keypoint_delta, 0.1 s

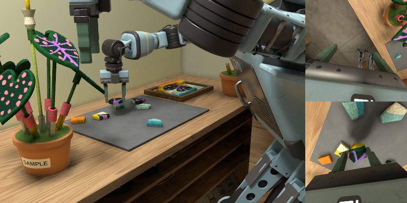R -160 386 1307, -1 100 0, 98 1 19, 58. L -126 96 664, 0 100 1, -4 -1 100, 110. Base. Camera 470, 0 29 96, 100 2 0

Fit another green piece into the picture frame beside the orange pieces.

R534495553506501499497499501 L500501500500499500500499500
